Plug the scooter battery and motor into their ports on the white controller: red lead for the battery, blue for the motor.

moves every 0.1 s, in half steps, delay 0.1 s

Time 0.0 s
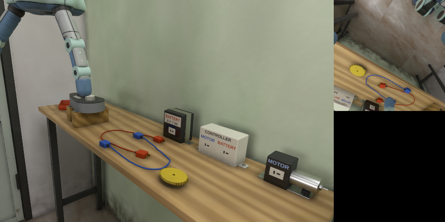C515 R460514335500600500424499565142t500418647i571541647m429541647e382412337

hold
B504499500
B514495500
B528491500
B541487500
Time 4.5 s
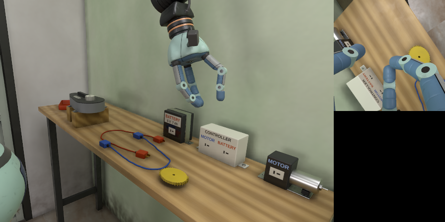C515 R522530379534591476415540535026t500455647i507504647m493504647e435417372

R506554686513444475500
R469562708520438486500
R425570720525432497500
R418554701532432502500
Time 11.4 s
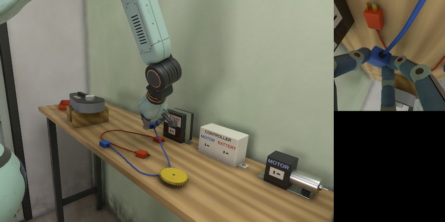C515 R487566439481578560405500470014t500464646i505500648m495500648e461440388

R543500461500538500500
R543502461500538500500
R543502461498538500500
R543500463498536500500
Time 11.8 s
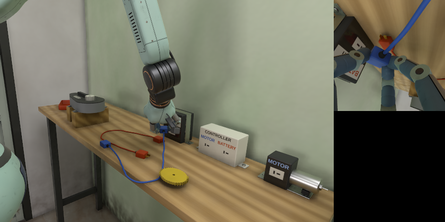C515 R497566431499577563400500499014t500464646i505500648m495500648e462439383

R545500461500538500500
R543502461500538500500
R543502461500538500500
R543500463500538500500
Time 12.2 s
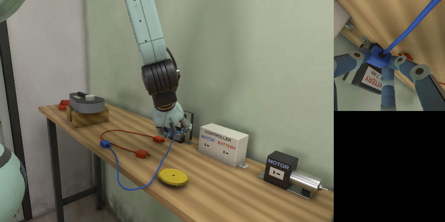C515 R508567422517578561404499527014t500464646i505500648m495500648e463438379

R543502465498538498500
R541506467498538498500
R538512473500538500500
R532520484500536500500
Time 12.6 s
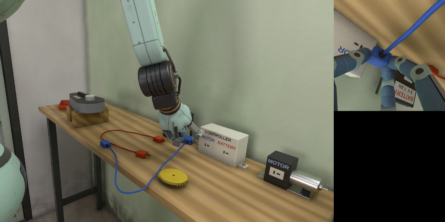C515 R518568414534578553416500554014t500464646i505500648m495500648e463438377

R525528497500532500500
R519532507500526500500
R517532512498520500500
R514522514
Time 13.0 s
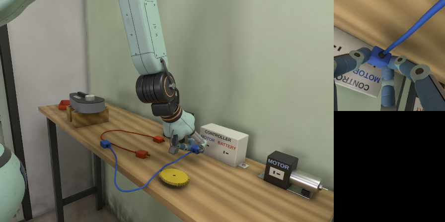C515 R523574414544578545429499571014t500464646i505500648m495500648e466442380

R513512512500504498500
hold
hold
hold
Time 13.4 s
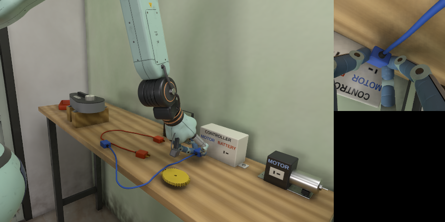C515 R525576415546578543432500573014t500464646i505500648m495500648e468445383

hold
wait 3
R501496506500498500500
R502494512
R504492515502498502500
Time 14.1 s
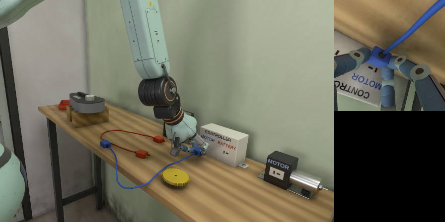C515 R525576416546578543431500573014t500464646i505500648m495500648e468445383

R504492515502498502500
R503494510
R503496506502498500500
R503498504
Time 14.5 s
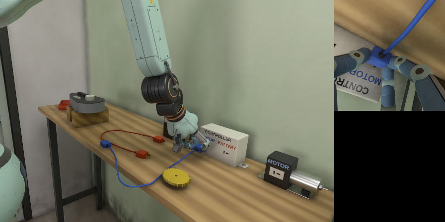C515 R526574419544578544431499572014t500464646i505500648m495500648e467444384

R503500504
R505500505
R505500505
R503500504
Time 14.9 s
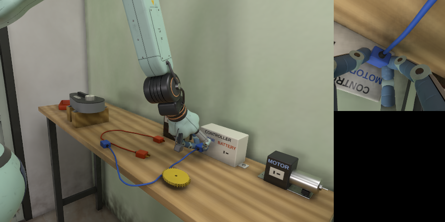C515 R527574420544577545430498571014t500464646i505500648m495500648e467445384

R503500504
R505500507
R507500507
hold
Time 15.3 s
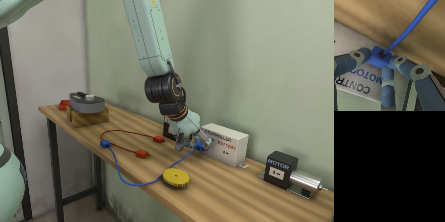C515 R528574421544578545430498572014t500464646i505500648m495500648e467445384

hold
R507500509
R511500511
R513502512
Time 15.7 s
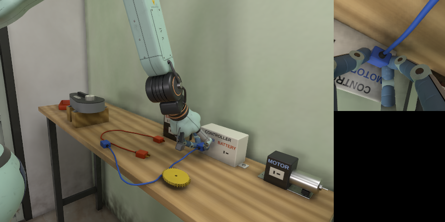C515 R528574421544578545430498572014t500464646i505500648m496500648e467445384

R514500514
R516500516
R520500519
R522502521
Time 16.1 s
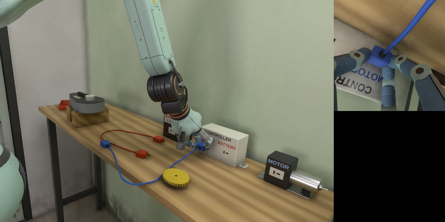C515 R529574422544578544431498572014t500464646i506500648m497500647e467445385

R520502521
R522500521
R525500523
hold
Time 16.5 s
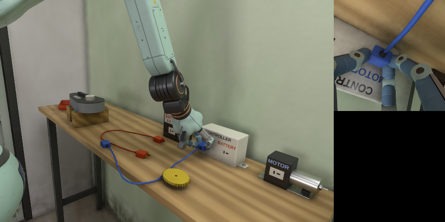C515 R530574422544579544431498573014t500465646i507500648m498501647e467446385

R523502523
hold
hold
R514502514
R505502507
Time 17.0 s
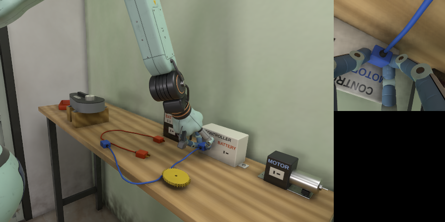C515 R530574422544579543432498573014t500465646i507500648m498501647e467446385

R500502502
R496502498
hold
R498500500
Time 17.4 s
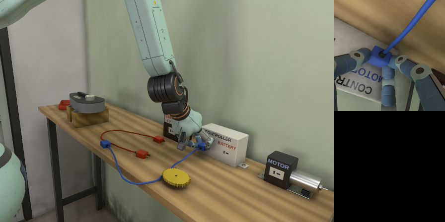C515 R529574422544578545431498572014t500464646i506500648m496500647e467445385

R498500500
hold
Rt500503499i481492487m517492488
Rt500485499i502504499m496504500
Rt500483499
Rt500482499i501503499m498504499
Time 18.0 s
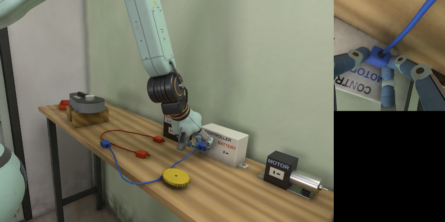C515 R529574422544577545430498571018t500460646i506501647m495501648e467445385

Rt500498501
Rt500507501
Rt500509501m501500500
hold
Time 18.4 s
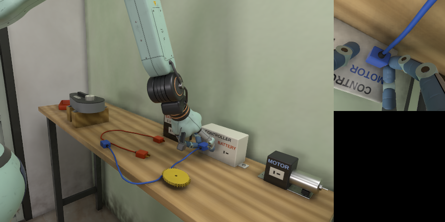C515 R529574422544578545430498571029t500450646i507504647m492504647e467445385

hold
hold
R491488495500502500500
R481474490500506500500
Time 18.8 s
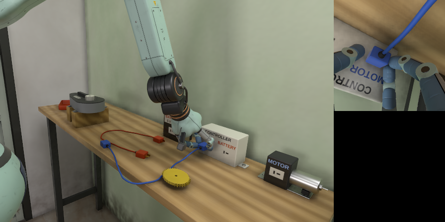C515 R529574422544578545430498572025t500455646i508504647m493504647e467445385

R478466483500514500500
R476464481500522500500
R473468489502530500500
R472476498502534500500
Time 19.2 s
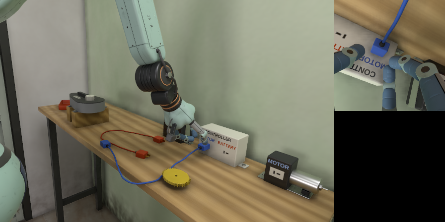C515 R524566418550577539440498580025t500455646i508504647m493504647e461438384

R470484514500536500500
R470490528500538500500
R469498538502538500500
R470502545502538500500
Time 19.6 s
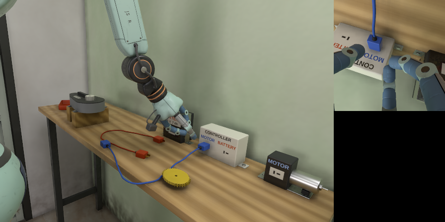C515 R517563422559577525464497593025t500455646i508504647m493504647e453434390

R470502547502538500500
R470502547502540500500
R470502547500540500500
R470504547500538500500
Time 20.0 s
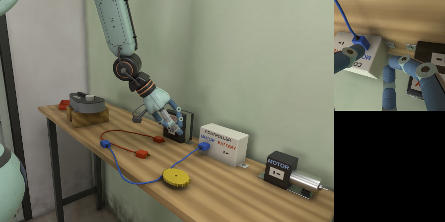C515 R511564432564577508492496600025t500455646i508504647m493504647e446435400

R468504548502538500500
R468504546502538500500
R470502547502538500500
R472506545502538500500
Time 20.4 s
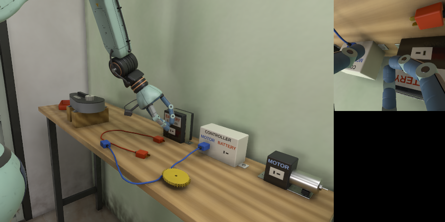C515 R503564442563577491520495598025t500455646i508504647m493504647e441439410

R472510545502538500500
R475516541502538500500
R477522535502538500500
R482528530502534500500
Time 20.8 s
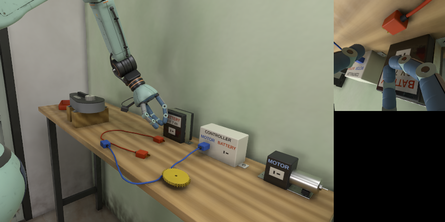C515 R497567451558577474548494588025t500455646i508504647m493504647e438447420

R487530525502528500500
R490528517502524500500
R493520511500518500500
R497514506500510500500
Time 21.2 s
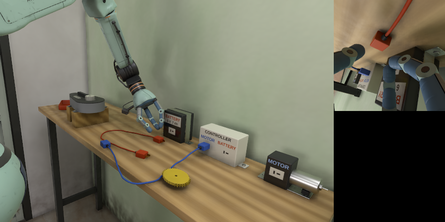C515 R494573455551577463565493576025t500455646i508504647m493504647e438457427

R500508502
R500502500
hold
hold
hold
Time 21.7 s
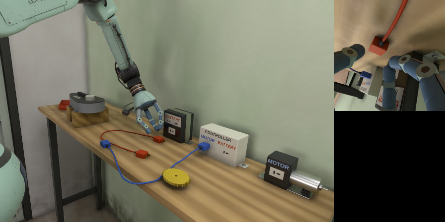C515 R493574456550577462567493574025t500455646i508504647m493504647e438459428

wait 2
R509504493
R516510484500498500500
R516522484
R512530487
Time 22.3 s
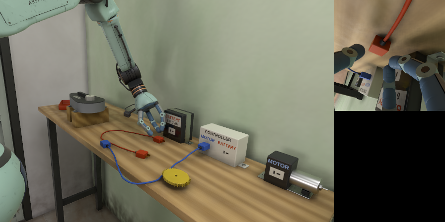C515 R496576454551577462566493574025t500455646i508504647m493504647e440459428

R507528495
R502518498
R500508500
hold
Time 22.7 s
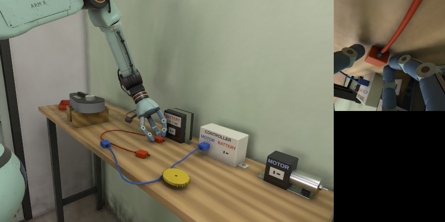C515 R497581453551577462566493574025t500455646i508504647m493504647e441463428

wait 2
Rt500504501i496498500m504498500
hold
Rt500505500
Rt500505500
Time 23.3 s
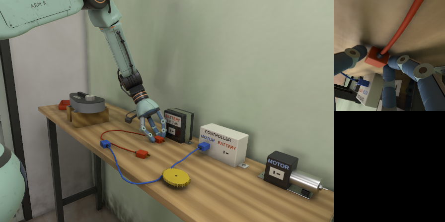C515 R497581453551577462566493575021t500458647i507503648m493503648e441463429

Rt500505500
Rt500505500m503499498
Rt500501500i496499498m505498498
R500500498t500510497i484492490m516492490
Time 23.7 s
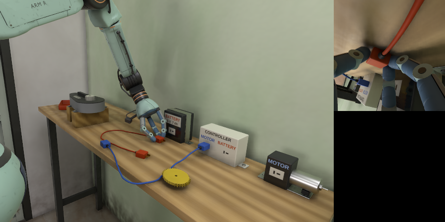C515 R497581453551577462566493575018t500463647i507503648m494503648e441463429

R500492498500496500500t500520493i474486480m526486480
R498482498500490500500t500526490i468483472m532482471
R497482496500484500500
R497488492500478500500m532483472
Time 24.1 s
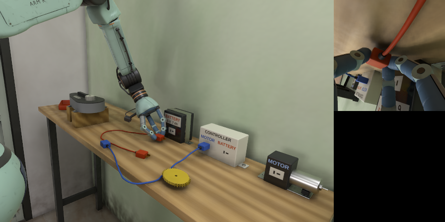C515 R497579452553577465562493578014t500465646i505501647m495501647e441461428

R497490492500470500500
R495492489498464500500
R495492489498462500500
R495494489500462500500
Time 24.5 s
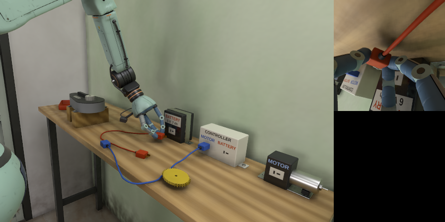C515 R496577450560577478542494591014t500465646i505501647m495501647e439454424

R496494487500464500500
R495494489498464500500
R495496489498462500500
R498498488500462502500
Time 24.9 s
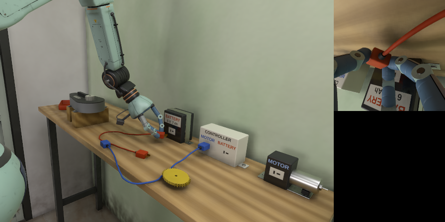C515 R495576448564577495515494599014t500465646i505501647m495501647e439448420

R497496490500462502500
R497496490498462500500
R497496490498462500500
R497498490500462500500
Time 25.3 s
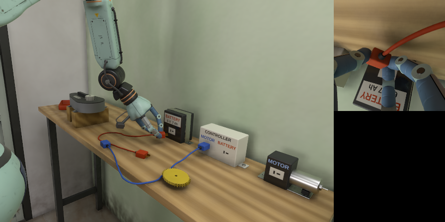C515 R495575446562577513486495599014t500465646i505501647m495501647e441444415

R497498492500462500500
R497498492500462500500
R499498492500462500500
R501500494498462500500
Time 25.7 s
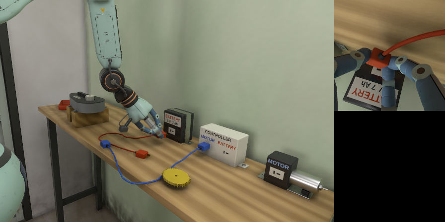C515 R494575445556577530458496591014t500465646i505501647m495501647e445441410

R502502496498464500500
R506502501500468500500
R511506507500474500500
R515510512500480500500
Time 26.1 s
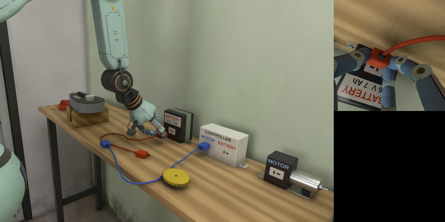C515 R495575444547578542437496578014t500465646i505501647m495501647e450441405

R515510512
R511506509500496500500
hold
hold
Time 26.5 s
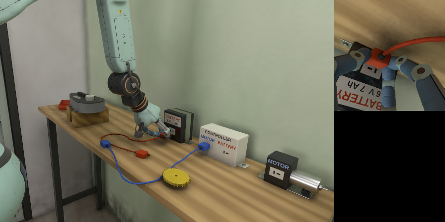C515 R497577447544578545431497573014t500465646i505501647m495501647e453443404

R500500500
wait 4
R501494506502502502500
R503488510504502502500
R503490510
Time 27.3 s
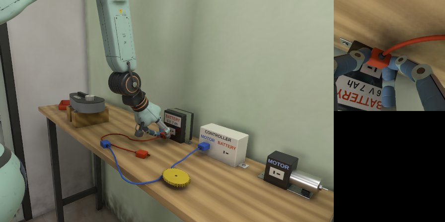C515 R498576448544578545432495573014t500465646i505501647m495501647e452443404

R501494506502500500500
R503496504
R505498505
R505500505
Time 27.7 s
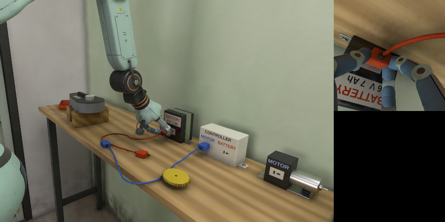C515 R498575449543577546432494573014t500465646i505501647m495501647e452442404

R503500504
R503500504
R505500505
R507500507
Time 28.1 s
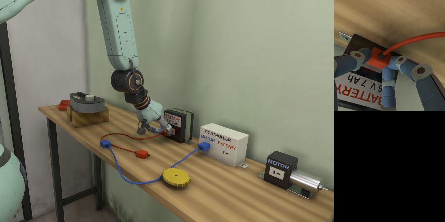C515 R499575450543577546432494573014t500465646i505501647m495501647e452443404

R507500507
hold
R505500507
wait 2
R509500509
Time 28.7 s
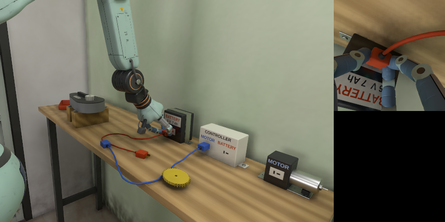C515 R499575450543577546433494574014t500465646i505501647m496501647e452443404

R513500512
R512502514
R516500516
R518500518
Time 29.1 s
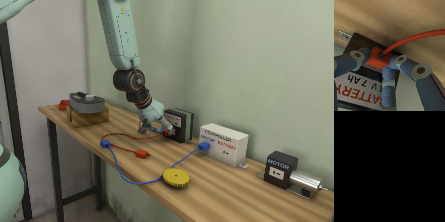C515 R500575451543578546433494574014t500465646i506500647m496501647e452443404

R520502521
R521502523
R523502523
R523502523
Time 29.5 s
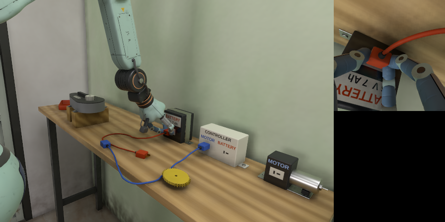C515 R501574452543578545433494574014t500465646i507500647m497501647e452443404

R525502525
R525502525
hold
hold
R516502516
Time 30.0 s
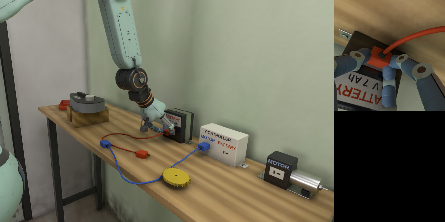C515 R501574452543579544434494575014t500465646i507500647m498501646e452443405

R507502507
R502504502
R498502500
R498502500
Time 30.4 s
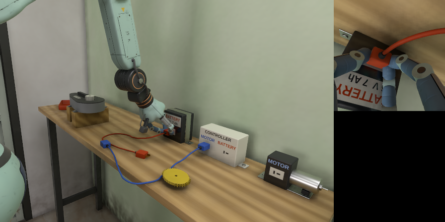C515 R501574452544578546433494574014t500465646i506500647m497501647e452443404

hold
hold
Rt500488500i501504500m497503500
Rt500483500
